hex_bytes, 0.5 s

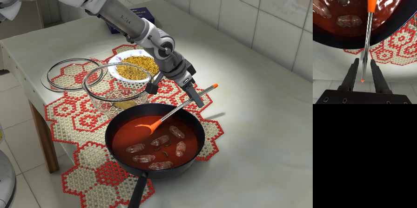R 113 636 835, 44 86 24, -47 0 88, 34. Camera 718, 0 62 79, 100 0 0

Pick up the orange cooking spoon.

80480483B800800800933
